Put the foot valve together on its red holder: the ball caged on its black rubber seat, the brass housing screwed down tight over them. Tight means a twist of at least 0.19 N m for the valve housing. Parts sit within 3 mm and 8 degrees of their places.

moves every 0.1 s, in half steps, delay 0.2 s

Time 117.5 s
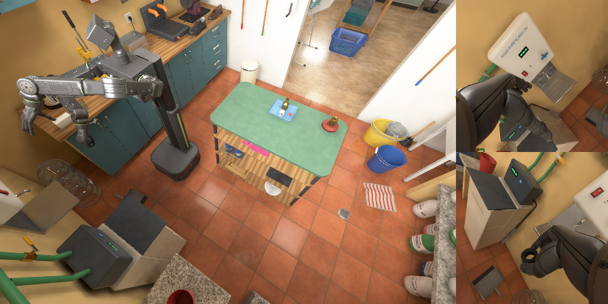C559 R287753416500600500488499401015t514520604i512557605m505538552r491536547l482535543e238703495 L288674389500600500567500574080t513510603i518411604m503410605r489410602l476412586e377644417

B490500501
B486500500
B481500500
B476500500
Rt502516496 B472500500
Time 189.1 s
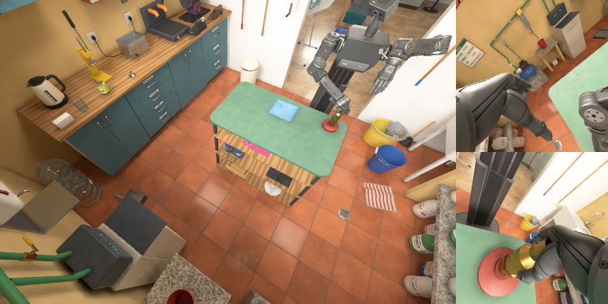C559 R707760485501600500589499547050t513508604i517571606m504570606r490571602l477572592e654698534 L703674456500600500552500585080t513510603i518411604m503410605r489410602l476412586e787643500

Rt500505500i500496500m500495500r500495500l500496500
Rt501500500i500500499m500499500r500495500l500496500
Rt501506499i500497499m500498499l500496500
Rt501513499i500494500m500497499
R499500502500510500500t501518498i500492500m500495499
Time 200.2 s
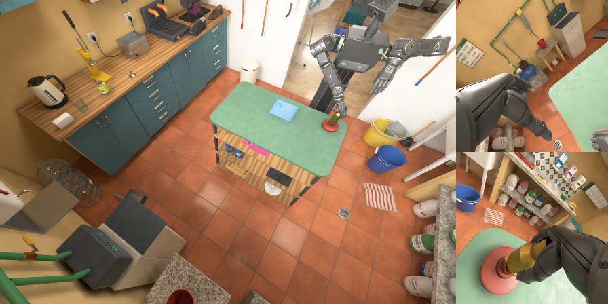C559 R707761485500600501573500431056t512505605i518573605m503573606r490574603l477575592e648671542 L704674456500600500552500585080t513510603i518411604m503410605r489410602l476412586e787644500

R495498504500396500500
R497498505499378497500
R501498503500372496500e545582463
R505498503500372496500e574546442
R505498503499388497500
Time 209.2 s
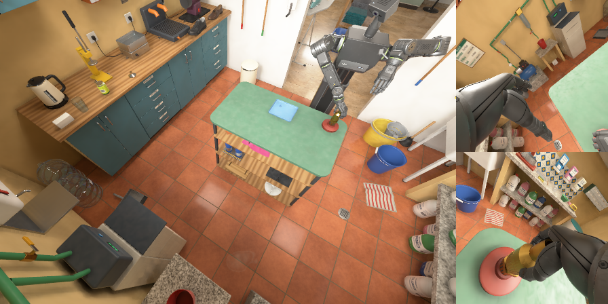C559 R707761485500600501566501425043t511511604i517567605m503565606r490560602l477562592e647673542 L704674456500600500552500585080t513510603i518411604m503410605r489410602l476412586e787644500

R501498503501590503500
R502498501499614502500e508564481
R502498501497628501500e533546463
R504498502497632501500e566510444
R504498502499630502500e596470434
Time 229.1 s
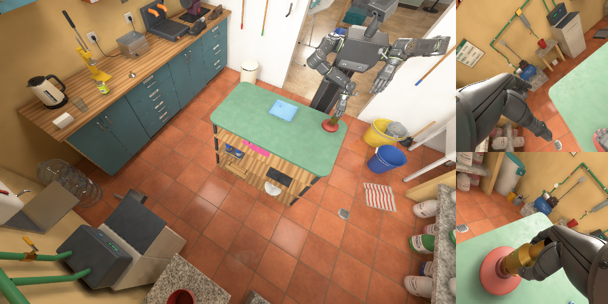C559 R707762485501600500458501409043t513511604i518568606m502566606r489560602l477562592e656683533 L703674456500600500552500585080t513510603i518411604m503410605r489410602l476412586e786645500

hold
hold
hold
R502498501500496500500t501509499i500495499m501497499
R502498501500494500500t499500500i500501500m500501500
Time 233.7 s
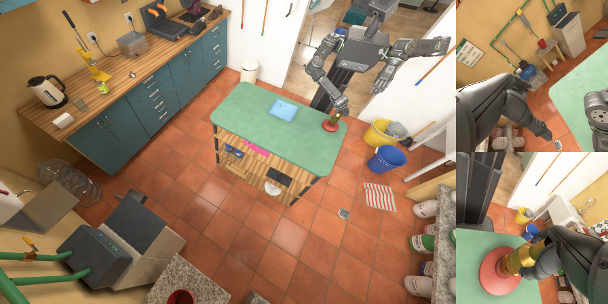C559 R707762485499600500599501516043t512512604i518568605m503567606r489561602l477563592e648696538 L703674456500600500552500585080t513510603i518411604m503410605r489410602l476412586e787644500

R504500502499624497500e491386518
R504498502499604497500
R503498504499574497500
R503498504499548497500t503518497i499491499
R506500510504532497500e544444485
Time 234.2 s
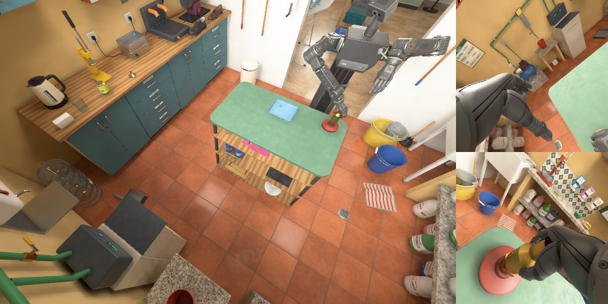C559 R707762485499600500583500444043t511512604i518568605m503566606r489561602l477563592e644680542 L703674456500600500552500585080t513510603i518411604m503410605r489410602l476412586e787644500

R503500506503528499500e494506503
R503500504500528500500e458548516
R500498500497530501500t506518497
R500498500497532501500e460560515
R502498501499532502500
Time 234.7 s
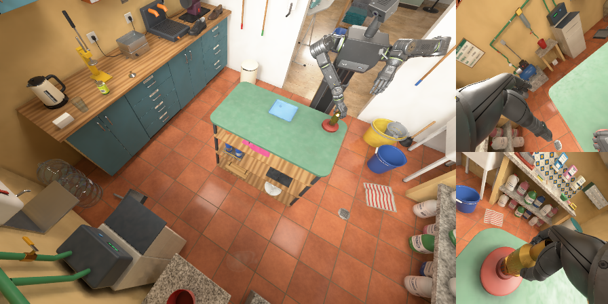C559 R707762485501600501565500424043t510512604i518568605m503567606r489561602l477563592e647672542 L703674456500600500552500585080t513510603i518411604m503410605r489410602l476412586e787644500

R504500502501552503500
R502500501501582503500
R502500501500610500500e507568483
R502498501497626501500e529552466
R503498499497632501500e563518445
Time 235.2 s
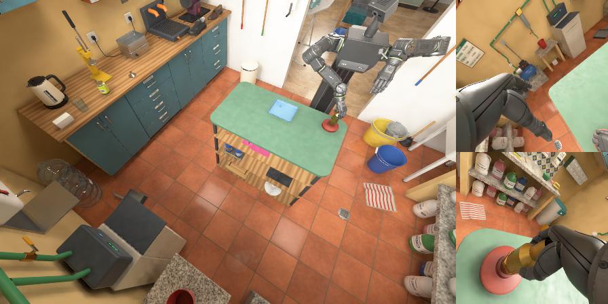C559 R707762485500600502527502404043t512512604i518568605m503567606r489561602l477563592e643684543 L703674456500600500552500585080t513510603i518411604m503410605r489410602l476412586e787644500

R504500500499632502500e598478430
R503498499499606502500e598458439
R503498499498566504500
hold
hold
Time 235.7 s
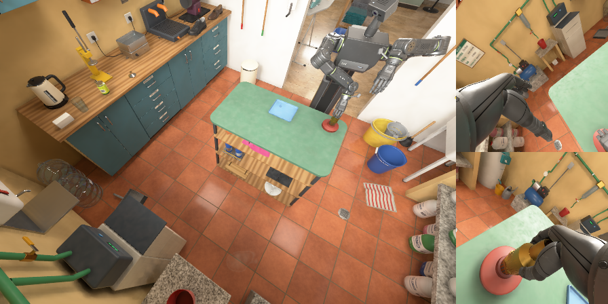C559 R707762485501600500453501412043t512512604i518568605m503567606r489561602l477563592e655683534 L703674456500600500552500585080t513510603i518411604m503410605r489410602l476412586e787644500

R500498500
hold
Rt503512499i499493500m501495499
R501498498502498501500t500504500i500498500m500499500
R501498498500494500500t500499500i500501500m500501500r500501500l500501500
R502498501500490500500t500499500i500502500m500502500r500502500l500502500
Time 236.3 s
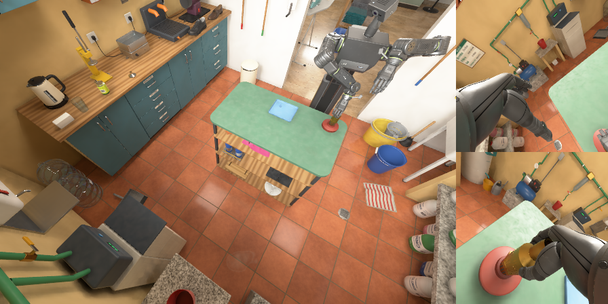C559 R707762485500600500446500416043t512511604i517568606m503567606r489561602l477563592e659681532 L703674456500600500552500585080t513510603i518411604m503410605r489410602l476412586e787644500

R502498501500480500500t500499500i500503500m500503500r500503500l500503500
R499500502500448500500t500499500i500503500m500503500r500503500l500503500e468488522
R499500502500412500500t501495500i500505500m500505500r500508500l500508500
R498498504500386500500t501495500i500502500r500509500e445476543
R498496504500376500500t501497500
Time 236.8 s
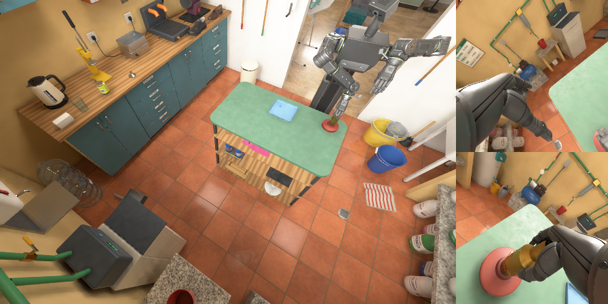C559 R708762485500600500463500407050t512508605i517571605m503570606r489565602l477567592e655680535 L704674456500600500552500585080t513510603i518411604m503410605r489410602l476412586e787644500

R500498504500372500500e453480541
R500498504499378497500t500501500l500501500e468484531
R502496501497402496500l500502500e493478512
R503496499497428496500e520458497
R501494498496446498500e537454486
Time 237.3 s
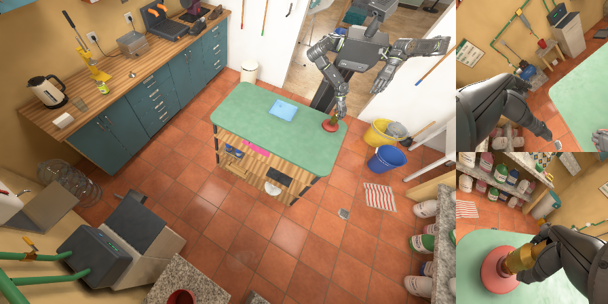C559 R707762486499600502547502412056t513505605i517573605m503573606r489573602l477574592e646675542 L703674456500600500552500585080t513510603i518411604m503410605r489410602l476412586e787644500

R502496496496456498500
R502496496496458498500
R502498501498450499500
R500500504500424500500
R495500504500398500500
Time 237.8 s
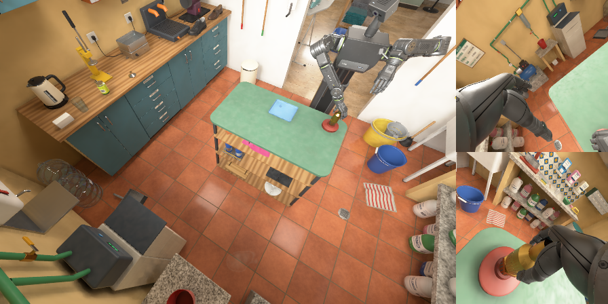C559 R708762485500600500577500436055t513505605i517573605m503573606r489573602l477575592e646676542 L704674456500600500552500585080t513510603i518411604m503410605r489410602l476412586e787644500

R497498505501380498500
R500498504500374496500e545582463
R504498505500372496500e570546444
R505498503499384497500
R505498503498420499500
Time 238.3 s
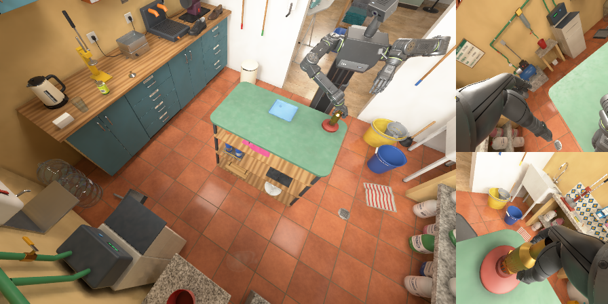C559 R707762485500600500600500505055t513505605i517573605m503573606r489573602l477575592e647698539 L703674456500600500552500585080t513510603i518411604m503410605r489410602l476412586e787644500

hold
hold
R501498503499496502500
hold
Rt500501500m501499500r500499500
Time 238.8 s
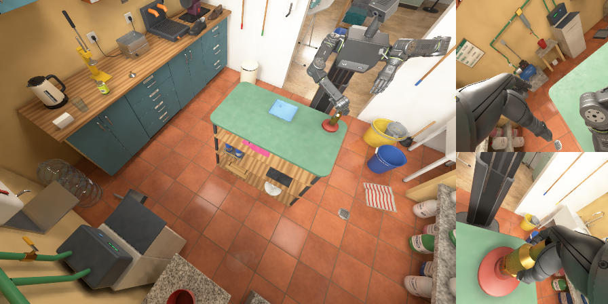C559 R707762485501600500588499547055t513505605i517573605m503573606r489573602l477575592e654699534 L703674456500600500552500585080t513510603i518411604m503410605r489410602l476412586e787644500

Rt500505500i500496500m501495500r500495500l500496500
hold
Rt500504500i500496500m500495500r500495500l500496500
Rt500504500i500495500m500494500r500495500l500496500
Rt500499500r500495500l500496500
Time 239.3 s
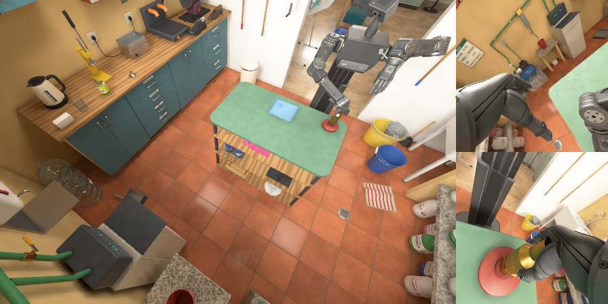C559 R707762485500600500588500547048t513509605i517570605m504569606r489569602l477571592e654699534 L703674456500600500552500585080t513510603i518411604m503410605r489410602l476412586e787644500

Rt500504500i500498500m500499499l500495500
Rt501511499i500496500m500498499
R499500502500502500500t501519497i500493499m500496498
R499500502500530500500t501519497i500491499m500495499
R501500503500570500500t501519497i500489499m500492499r500498500l500498500e455486530
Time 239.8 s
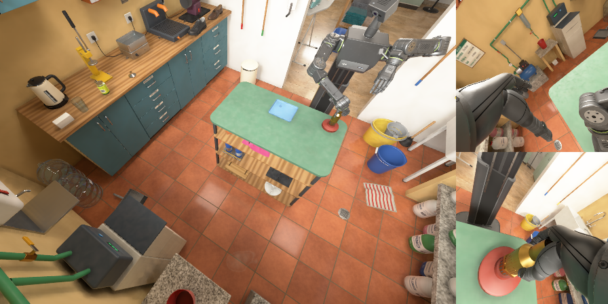C559 R707762485500600500588500547045t513511605i518568606m504567606r489563602l477565592e654699534 L704674456500600500552500585080t513510603i518411604m503410605r489410602l476412586e787644500

R501498503500604500500r500497500
R501498503500620500500i499488498e434454551
R501498503501624498500
R502500501501622498500e482402520
R504498502499606497500
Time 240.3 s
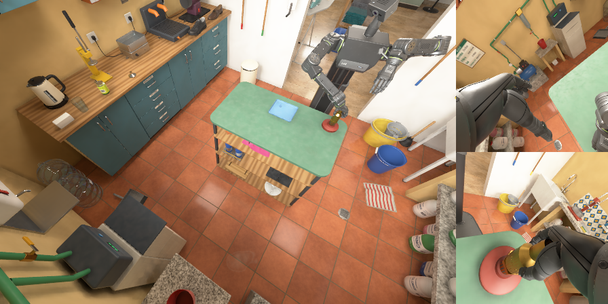C559 R707762485499600500599501483043t512512604i518568605m503567606r489561602l477563592e643693542 L703674456500600500552500585080t513510603i518411604m503410605r489410602l476412586e787644500

R503498504499578497500
R501498503499554497500e561392478
R501498503501540498500e564416477
R504500505501534498500e516478495
R504500505500534500500e466540513
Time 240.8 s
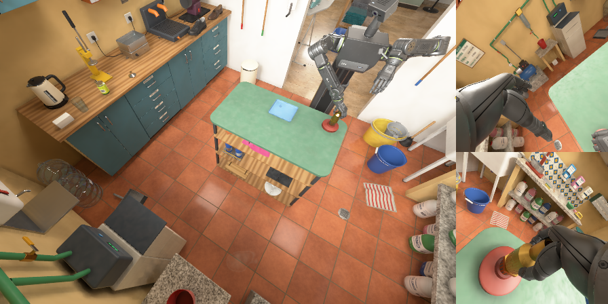C559 R707762485500600500574500433043t513511605i518567605m503566606r489560602l477563592e651669540 L703674456500600500552500585080t513510603i518411604m503410605r489410602l476412586e786644500

R501500503500536500500
R499498502500546500500t505519497i499491499
R499500502500574500500
R502498501500596500500
R500498500497598501500
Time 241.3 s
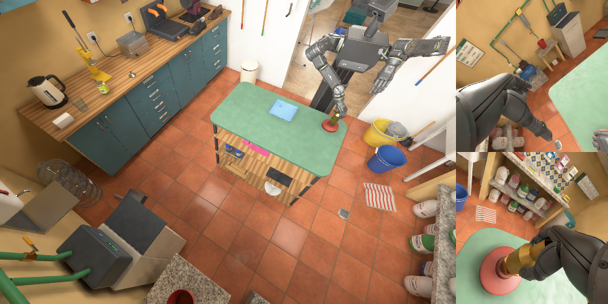C559 R707762485500600501551501414043t512512604i518568605m503567606r489560602l477563592e644679543 L703674456500600500552500585080t513510603i518411604m503410605r489410602l476412586e787644500

R500498500497588501500e518544478
R500498500497576501500t506518497i498489499
R502498501500572500500
R502498501500570500500t510518497e540504467
R504498502502570501500t512519497e556484459
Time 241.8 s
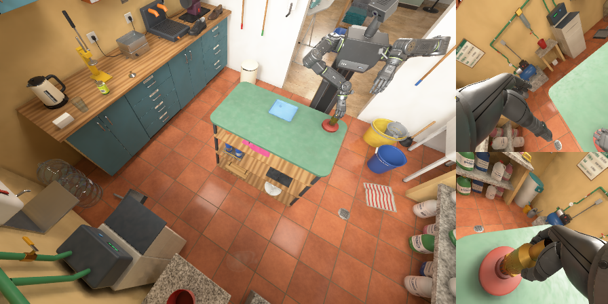C559 R707762485501600500492500400042t507512604i518567605m503566606r489560602l477563592e646688540 L703674456500600500552500585080t513510603i518411604m503410605r489410602l476412586e786645500

R505498503501570503500e566464456
R508498502501564503500t515519497m500496499e570462458
R509498500501544503500e552474471
R507498499500524500500
R507498499
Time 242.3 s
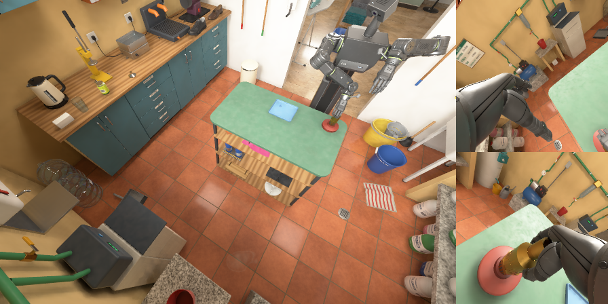C559 R706762485501600500452500412040t506513604i517567605m503565605r489560602l477563592e655684534 L703674456501600500552500585080t513510603i518411604m503410605r489410602l476412586e786644500

hold
hold
R504498500500500500500
hold
hold
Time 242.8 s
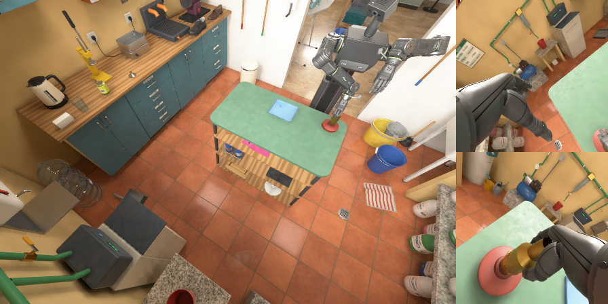C559 R706762485501600499447500415040t506513604i517567605m503565606r489560602l477563592e658682532 L703674456500600500552500585080t513510603i518411604m503410605r489410602l476412586e786644500

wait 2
R507498499502500501500t508509499i499495499m500498499
R508498498502498501500t499500500i500500501m500501500
R508498498502494501500t500499500i500501500r500501500l500501500
R508498498502486501500t501499500i500501500m500502500r500502500l500502500
R504498500502458501500t502499500i500502499m500502500r500503500l500503500
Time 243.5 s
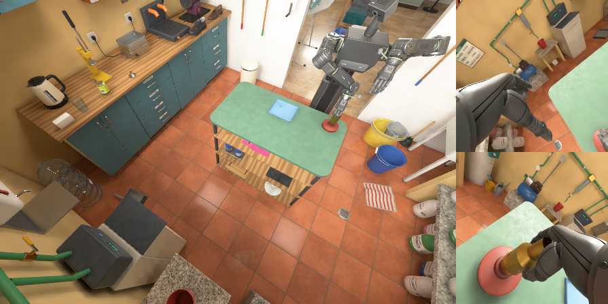C559 R707762485500600499449500414042t505512604i517568606m503565605r489560602l477563592e657682533 L703674456500600500552500585080t513510603i518411604m503410605r489410602l476412586e787644500

R502498501500426500500t502498500i500503500m500503500r500504500l500504500e460484529
R499498502500400500500t505494501i500506500m500507500r500511500l500508500
R498498504498396499500t507495501i500504500m500505500l500507500
R497498505498422499500i500501500e463482532
R500498504t504500500
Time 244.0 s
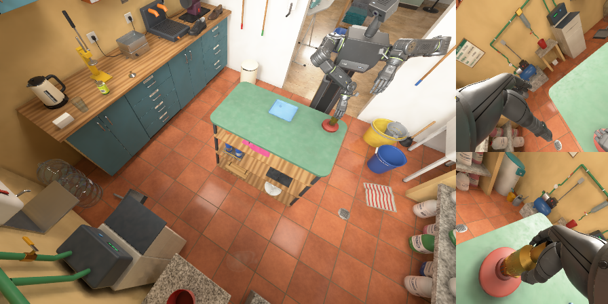C559 R708762485500600500489500401054t507506604i517573606m503572606r489569602l477571592e650679538 L704674456500600500552500585080t513510603i518411604m503410605r489410602l476412586e787644500

Rt501501500l500502500
hold
Rt500501500
hold
Rt500505500i500496500m500495500r500495500l500496500
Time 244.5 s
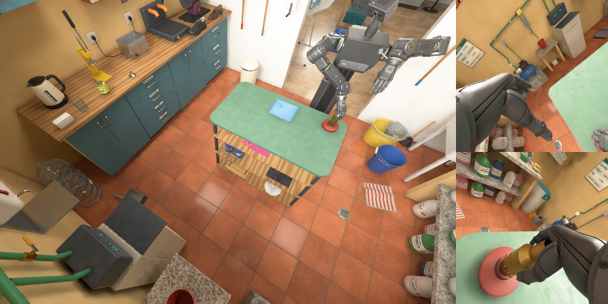C559 R707762485500600500515500401056t512505604i517573606m503573606r489573602l477575592e648678540 L703674456500600500552500585080t513510603i518411604m503410605r489410602l476412586e787644500

hold
Rt500505500i500496500m500495500r500495500l500497500
Rt500505500i500496500m500495500r500495500l500496500
Rt500499500i500495500m500495500r500495500
Rt501500500i501500500m500499500r500495500l500496500
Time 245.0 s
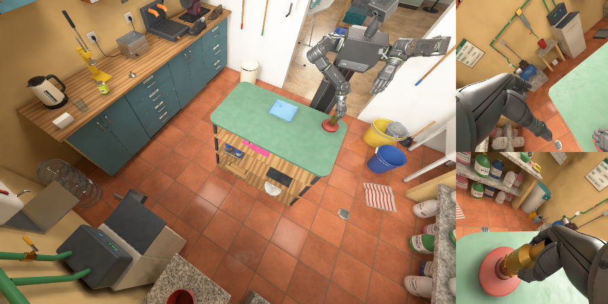C559 R707762485500600500515500401046t512509605i517568606m503567606r489567602l477570592e648678540 L703674456500600500552500585080t513510603i518411604m503410605r489410602l476412586e787644500

Rt501508499i500497499m500498499l500496500
Rt501517498i500494499m500497499
Rt501522497i499491499m501495499
hold
R502498501500510500500t502521497i500488499m500492499r500498500l500498500
R500498500500530500500m500492498
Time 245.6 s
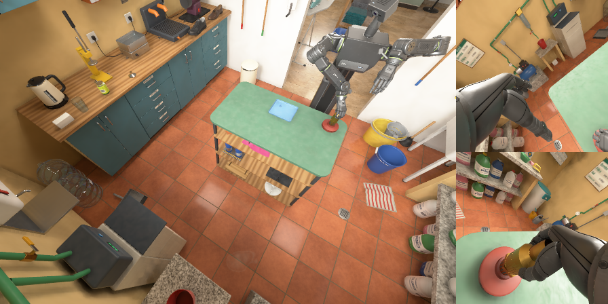C559 R707762485500600500515500401043t512511604i517567605m503567606r489562602l477564592e648678540 L703674456500600500552500585080t513510603i518411604m503410605r489410602l476412586e787644500

R502498501500548500500
R502500501500560500500t504521496i499489498
R502500501502562501500e532510474
R499500502502564501500t509521496
R499498502500564500500
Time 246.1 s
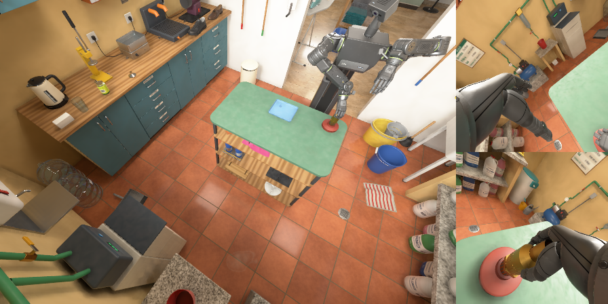C559 R708762485501600500485500401042t506511604i520566605m503566605r489560602l477562592e651681537 L704674456500600500552500585080t513510603i518411604m503410605r489410602l476412586e787644500

R504498502500564500500t513521497e545508470
R506498501500554500500
Rt516520496i497488498m500495499e533498481
R507498499
R507498499499506502500t518520496
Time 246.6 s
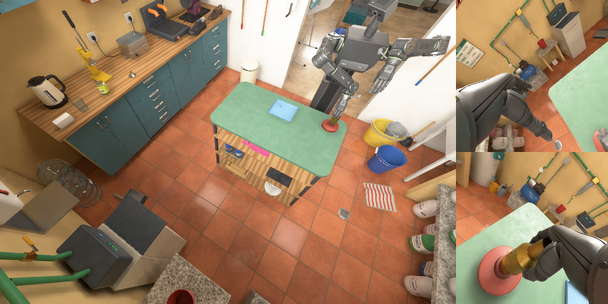C559 R706762485501600500448501415040t505513604i519566605m503564605r489560602l477562592e658682533 L703674456500600500552500585080t513510603i518411604m503410605r489410602l476412586e786644500

hold
hold
R504498500500500500500
hold
hold
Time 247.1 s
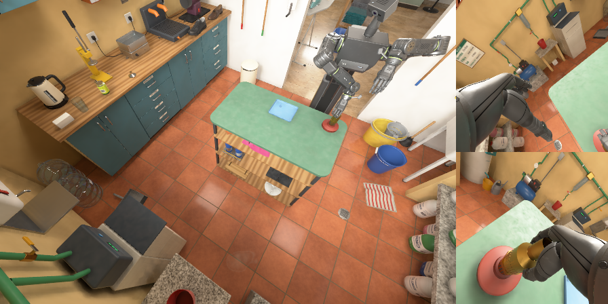C559 R706762485500600500446500416039t505513604i518566605m503564605r489560602l477562592e659681532 L703674456500600500552500585080t513510603i518411604m503410605r489410602l476412586e787644500

hold
R508498498500498500500t512517498i499490499m500497500
R511498497500496500500t506507500i499496500m500499500
R511498497500492500500t500499500i500501500m500501500
R511496497500488500500r500501500l500501500
R508480498500480500500t501499500i500501500m500501500r500503500l500503500
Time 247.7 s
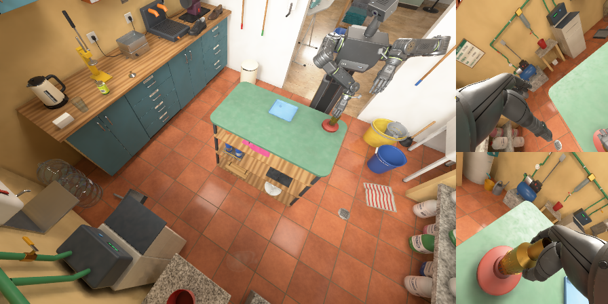C559 R707762485500600500448500414041t505512604i517568605m503565605r489560602l477562592e658681532 L703674456500600500552500585080t513510603i518411604m503410605r489410602l476412586e787644500

R504460500500472500500t502499500i500502500m500502500r500504500l500504500
R501436503501468498500t502497500i500504500m500504500r500506500l500506500
R501416503501466498500t505491500i500510500m501510499r500513500l500510500e471442534
R498398504500466500500t505490501i500510500m501511500r500514500l500511498e472434540
R502388505500464500500t505493501i500506500r500511500e471428546
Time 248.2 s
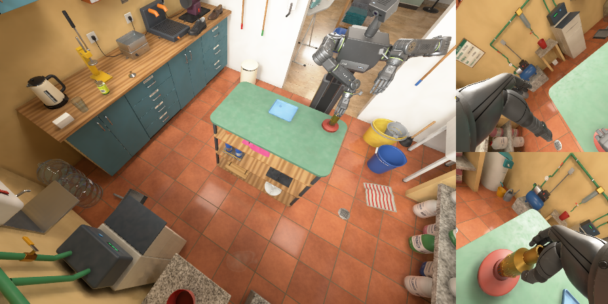C559 R708755485500600500463500407049t506508604i518571605m503569605r489566602l477568592e655677535 L704674456500600500552500585080t513510603i518411604m503410605r489410602l476412586e787644500

R509386521500464500500i500501500l500505498e471432550
R516396538500464500500t502500500e473440551
R524422558500464500500e476454546
R526450566500466500500
R526472561500466500500
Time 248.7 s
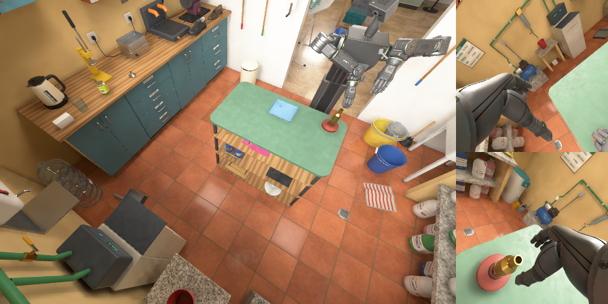C559 R709732490500600500490500400066t512500605i518579605m504579605r489579602l477578590e648661546 L703674456500600500552500585080t513510603i518411604m503410605r489410602l476412586e787644500

R521484550502468501500
R513492532503476499500
hold
R503500506
R503500504500498500500
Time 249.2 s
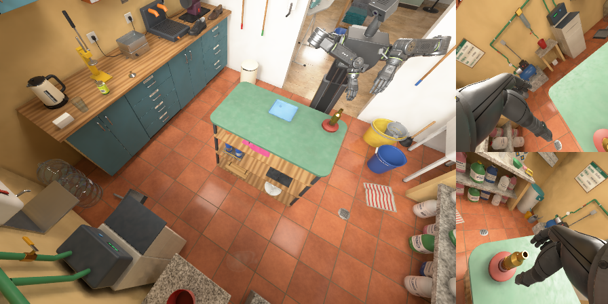C559 R713728499500600500510500400066t512500605i518579605m504579605r489579602l477579590e644659551 L703674456500600500552500585080t513510603i518411604m503410605r489410602l476412586e787644500

hold
hold
hold
hold
hold
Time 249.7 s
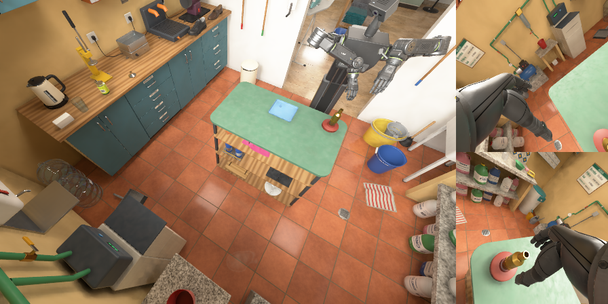C559 R713728499500600500511500401066t512500605i518579605m504579605r489579602l477579590e644659551 L703674456500600500552500585080t513510603i518411604m503410605r489410602l476412586e787644500

hold
hold
hold
hold
hold
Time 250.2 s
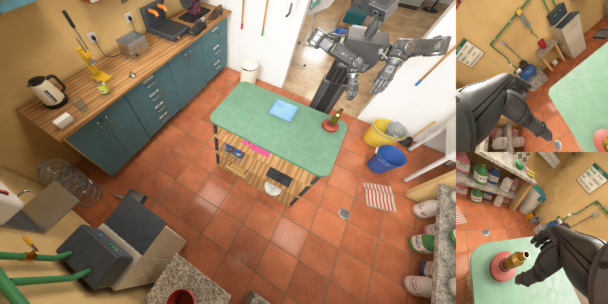C559 R713728499500600500511500401066t512500605i518579605m504579605r489579602l477579590e644659551 L703674456500600500552500585080t513510603i518411604m503410605r489410602l476412586e787644500

done
